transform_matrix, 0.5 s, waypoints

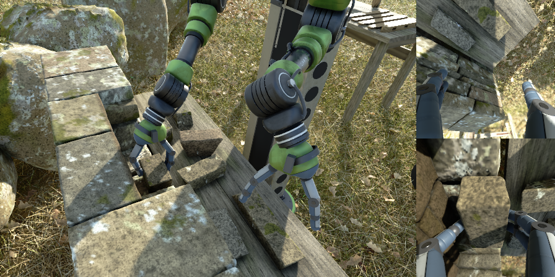R 481 133 794, 8 29 -95, -100 -1 -9, 63, tips 0 -42 145, 12 39 147, -12 38 147. L 318 468 928, 23 24 -94, -53 85 8, 126, tips 0 75 145, 12 -74 147, -12 -74 147. Base. Camera 620 675 1389, -38 -65 -65, -88 46 5
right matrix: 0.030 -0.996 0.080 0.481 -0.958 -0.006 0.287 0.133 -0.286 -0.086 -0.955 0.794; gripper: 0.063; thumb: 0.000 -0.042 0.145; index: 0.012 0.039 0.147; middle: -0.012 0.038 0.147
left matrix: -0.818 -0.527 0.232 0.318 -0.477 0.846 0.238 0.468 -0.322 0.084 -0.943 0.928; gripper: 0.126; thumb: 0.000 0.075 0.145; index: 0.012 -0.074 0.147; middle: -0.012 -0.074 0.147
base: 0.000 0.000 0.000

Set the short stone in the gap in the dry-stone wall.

right matrix: 0.028 -0.995 0.095 0.483 -0.959 0.000 0.283 0.133 -0.282 -0.099 -0.954 0.790; gripper: 0.048; thumb: 0.000 -0.012 0.138; index: 0.012 0.012 0.141; middle: -0.012 0.011 0.141
left matrix: -0.818 -0.527 0.233 0.318 -0.477 0.846 0.239 0.467 -0.323 0.085 -0.943 0.928
base: -0.001 0.000 0.000
